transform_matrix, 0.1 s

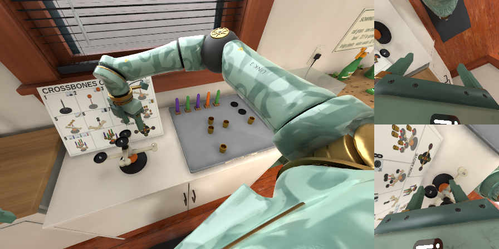R 567 -94 159, 1 1 -100, -91 -41 -2, 62. L 352 240 262, 0 0 -100, -45 89 0, 110. Base. Head -37 48. Camera 154 -47 552, 54 -40 -74, -60 -80 0
right matrix: 0.411 -0.911 0.014 0.567 -0.911 -0.411 0.010 -0.094 -0.003 -0.017 -1.000 0.159; gripper: 0.062
left matrix: -0.893 -0.450 -0.001 0.352 -0.450 0.893 -0.002 0.240 0.002 -0.002 -1.000 0.262; gripper: 0.110
base: 0.000 0.000 0.000
head: -0.639 0.833

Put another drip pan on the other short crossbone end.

right matrix: 0.293 -0.956 0.003 0.556 -0.956 -0.293 0.007 -0.144 -0.006 -0.005 -1.000 0.151
left matrix: -0.893 -0.450 -0.001 0.352 -0.450 0.893 -0.001 0.240 0.001 -0.001 -1.000 0.263
head: -0.638 0.834
